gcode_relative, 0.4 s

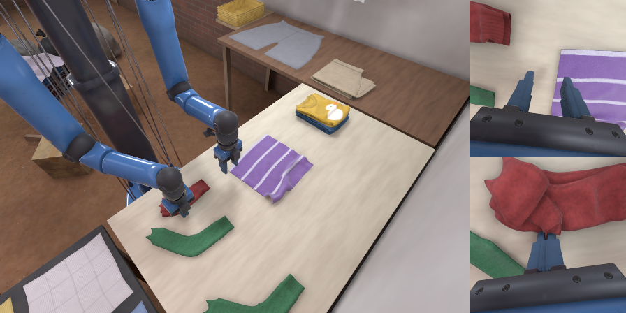R 423 -50 765, 0 0 -100, 1 100 0, 3. L 433 176 847, 0 0 -100, 0 100 0, 44. Base. Camera 833 -165 1566, -46 42 -78, 70 72 -2

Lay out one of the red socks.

T1 G91 G1 X-0.5 Y1.1 Z10.1 A0.0 B-0.1 C1.3 S5.8
